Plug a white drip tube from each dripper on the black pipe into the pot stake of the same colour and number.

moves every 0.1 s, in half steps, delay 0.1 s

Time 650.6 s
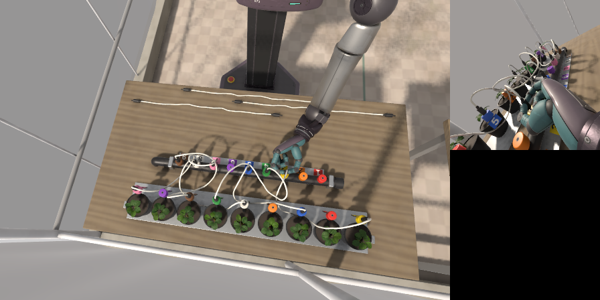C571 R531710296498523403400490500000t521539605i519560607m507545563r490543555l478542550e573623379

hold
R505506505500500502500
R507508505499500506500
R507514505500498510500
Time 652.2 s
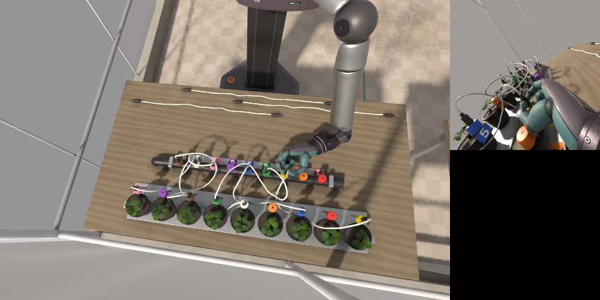C571 R530712296459522412409479537000t525543603i518563607m507545563r490543555l478542550e567635375

R501520506496486490500e513496508
R499520508495472483500e522476511
R500522510497460482500e531470517
R500522510500456490500e529484518
R502524510501454496500e529502520
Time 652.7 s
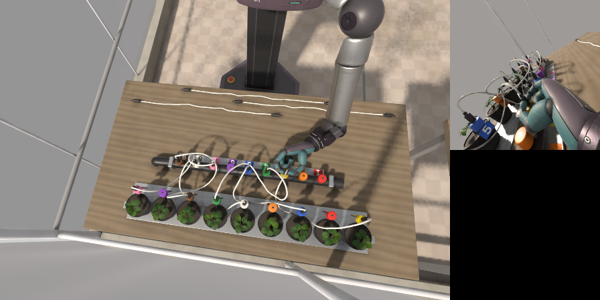C571 R531713296475523406403487522000t526543603i518563607m507545563r490543555l478542550e571630378

R502518510500456498500
R502518510502470498500
R502518510502484498500
hold
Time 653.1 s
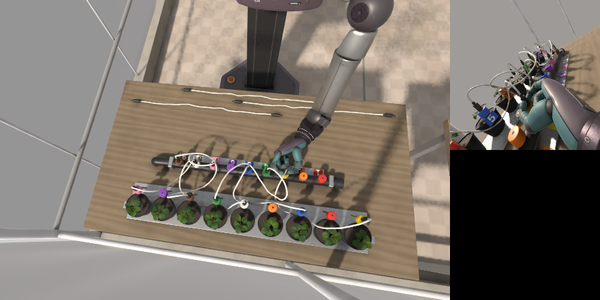C571 R531713296497522403401486500000t526543603i518563607m507545563r490543555l478542550e574629380

hold
hold
R501510506
R501504504
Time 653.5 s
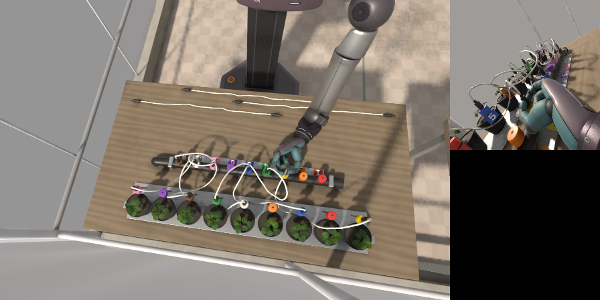C571 R531713296498523403401486499000t526543603i518563607m507545563r490543555l478542550e574629380

R501498504
R498494502
R498494502
hold
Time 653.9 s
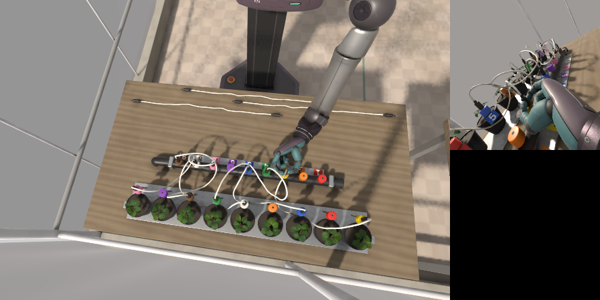C571 R531713296498523403401487499000t524543603i518563607m507545563r490543555l478542550e575628380

hold
Rt499515489i505477487
R500498502t499506497i501491497
Rt500499500i500501500
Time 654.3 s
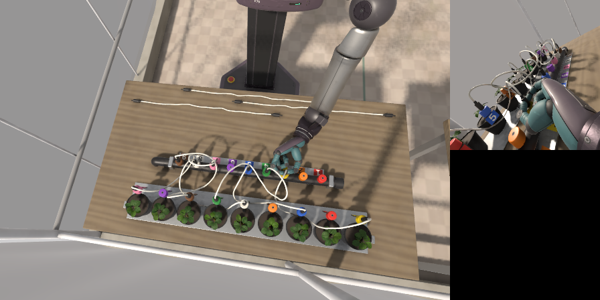C571 R531713296498523403401487499000t524541604i518562608m507545563r490543555l478542550e575628380

R500500502t500498499i500503499
Rt500497499i499504499
Ri500502500
Rt500498500
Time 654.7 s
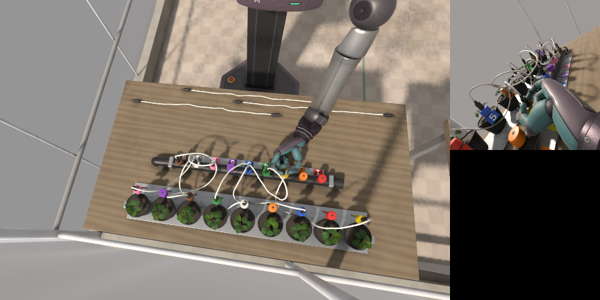C571 R531713296498523403401487499002t524539603i517567607m507545563r490543555l478542550e575628380

Rt499494501i500499500m500499503r500499502l500499501
Rt496493502i500497500m500499507r500496504l500499503
R499498504t495493502m500498507r500499505l501498506
R499492520t496496502m500500506r500499503
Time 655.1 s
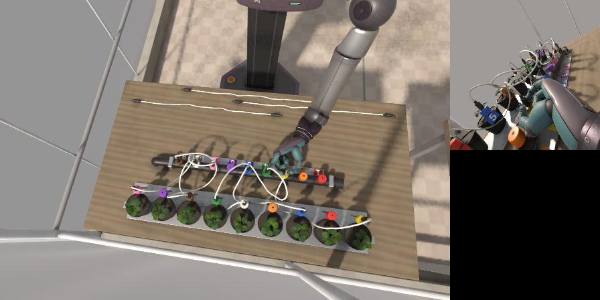C571 R531713296498523403401487499007t520532605i518565607m507543569r490541559l478540553e575628380

R500484538502498502500i500499500r500500502l501499504
R501472555509486507500r500500502
R498462563518472513500m500500502r500500502l500500502
R491460572527458520500r500500502l500500502
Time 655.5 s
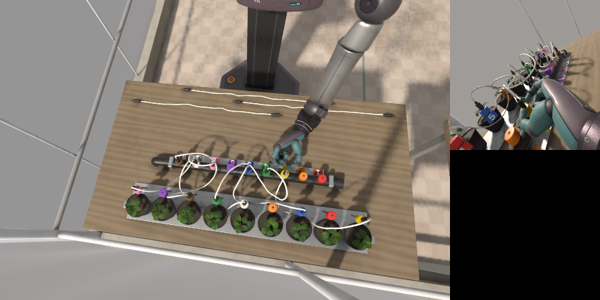C571 R532709304504528404402484491009t519530606i518564607m507544572r490541562l479539557e578622383

R483468582532450523500t499499500r500500502e536458535
R474484589536448525500m500500501r500500502e524482527
R468498590536446525500r500500502
R464508591538446524500
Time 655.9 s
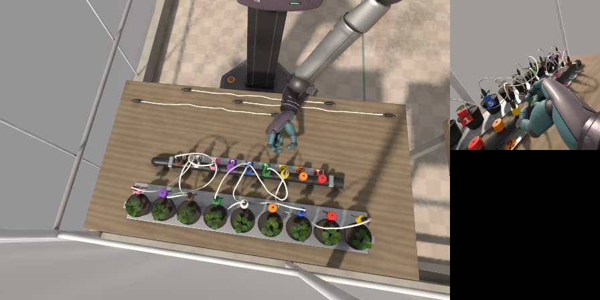C571 R529706319526549416412475458009t518529606i518564607m507543573r490541565l478539559e583617388

R464512593538446524500r500499501l500500501
R462514595538446524500r500499501e488534486
R462514595536446525500
R462514595536444525500e487556484
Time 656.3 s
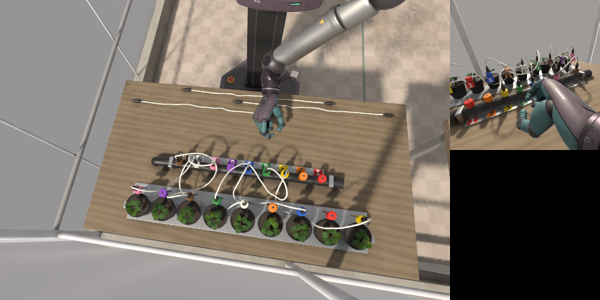C571 R523709335540570441435477428009t518529606i518564607m507543574r490540566l478539560e581622386

R464514595538444524500e484564486
R466516590538444524500e486570490
R469516586536446525500e489572496
R477520574532452521500e492568501
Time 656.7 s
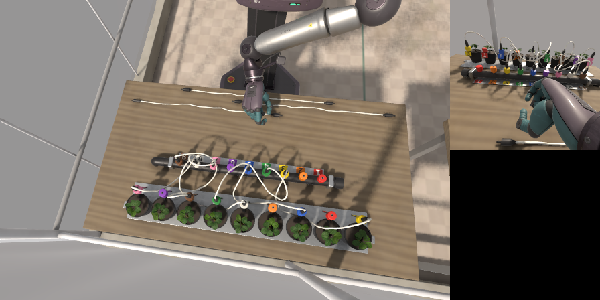C571 R517713354542588476469489405009t518529606i518564607m507543574r490540566l478539560e579633384

R487524561527460518500e499558508
R502530536520470513500e506540513
R515530516513480508500e515524518
R515522504
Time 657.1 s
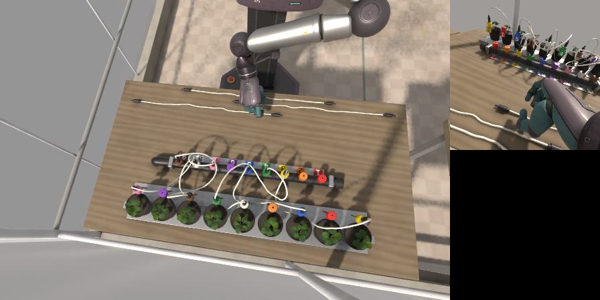C571 R517718360537593494486499401009t518529606i518564607m507543574r490540566l478539560e579641386

R509512503502496502500
R500502502
hold
hold
hold
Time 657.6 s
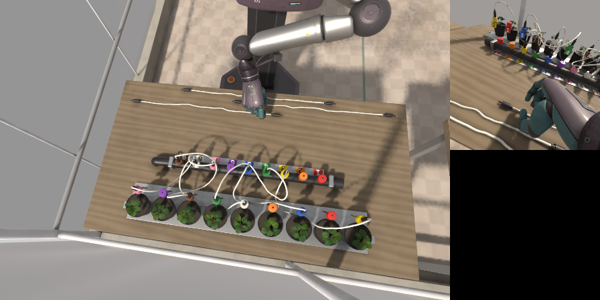C571 R518719361537593495487500401009t518529606i518564607m507543574r490540566l478539560e580642387

hold
R514510500500502500500
R530522497
R546534495502504500500e533486529
R550538494e533488531
R540538496502504500500e527498528
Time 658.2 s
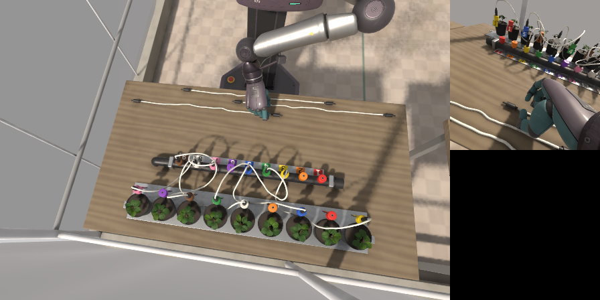C571 R523723360537593495486500401009t518529606i518564607m507543574r490540566l478539560e585640391

R526534498
R510530500
R502526502
hold
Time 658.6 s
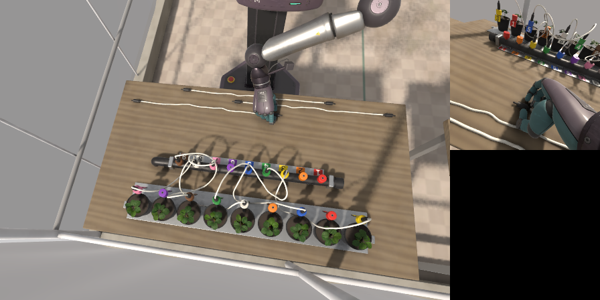C571 R528729359537593495484501401009t518529606i518564607m507543574r490540566l478539560e586641393

R498508502
Rt499505501i500496501
hold
hold
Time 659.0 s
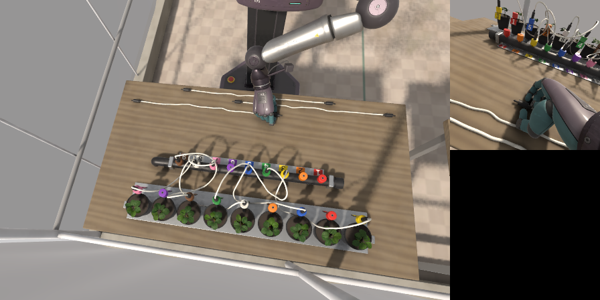C571 R528730359537593495484501401008t518530606i518562607m507543574r490540566l478539560e586641392

Ri500495500
Rt499503500
Ri500495500
Rt500505497i501495497l501500499
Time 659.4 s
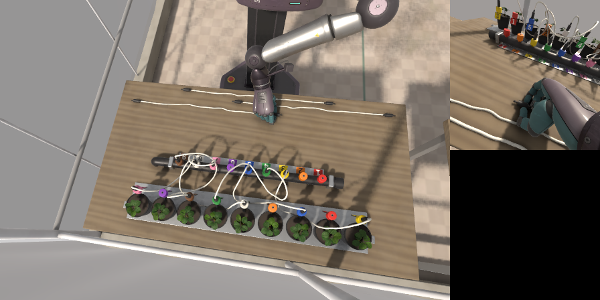C571 R528730359537593495484501401003t518533607i518558608m507543574r490540566l478539560e586641392

Rt501517490i503484490m500500498r500501498l501500498
Rt503527481i506475480m500500497r500500497l501500497
Rt504529479i506474479m500500497r500500497
Rt504529479m500500497r500500497l501500497
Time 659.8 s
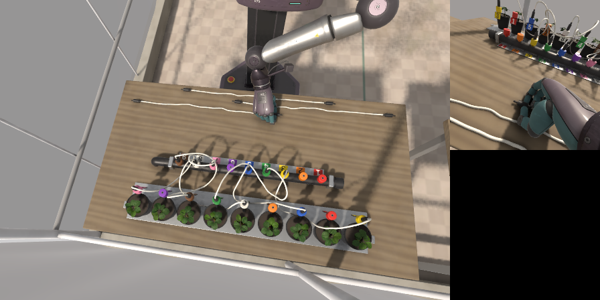C571 R528731359537593495484501401000t518535605i519556606m507544571r490540563l479539557e586642392

Ri506474479m500500497r500500497
Rm500500497r500500497l500500498
Rt504528478i506473478m500500497r500500497l500500498
hold
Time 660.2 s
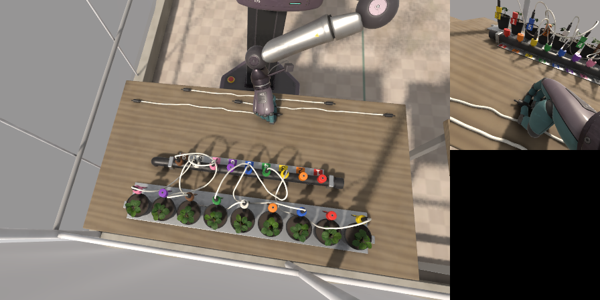C571 R528731359537593495484501401000t518536605i519557607m507544568r490540560l479539555e586642393

Rt504528478m500500497r500501497l500501498
hold
hold
R498490500t504528478m500501498r499501499l500501499
R498478500
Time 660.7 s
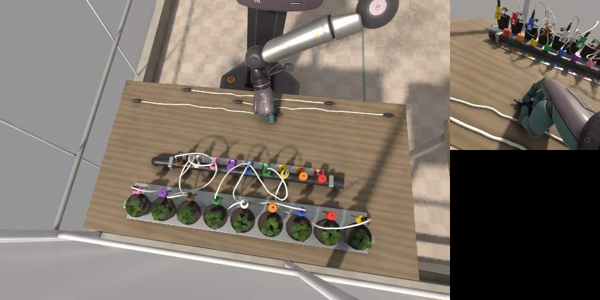C571 R528730359537593495484501401000t518537605i519557607m507544564r490541557l479541552e586641393

R491468495e502488500
R485464492498500500500t504525481i506474480m500501499r500501499l500501499e497490496
R473464486495496509500t503522485i505477484m500501498r500501498l500501498
R462460478491490518500t502518489i504480488m500501498r500501498
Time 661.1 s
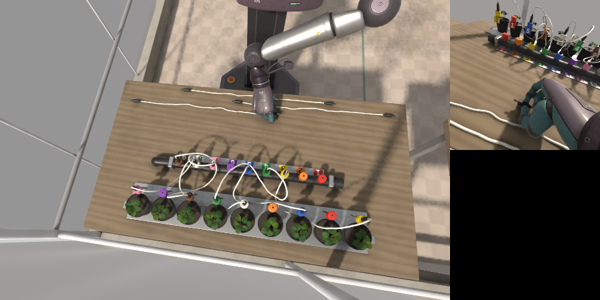C571 R526725358536593494485500401000t518537605i519557607m507545562r490542556l478542551e586639392

R444454464486484528500t501514492i503484491r500501498
R426446453481480535500r500502499e489528494
R412440443480480542500e485536492
R405436440479478544500t502517490i503483489m500499501r500501501l500500501e473544486
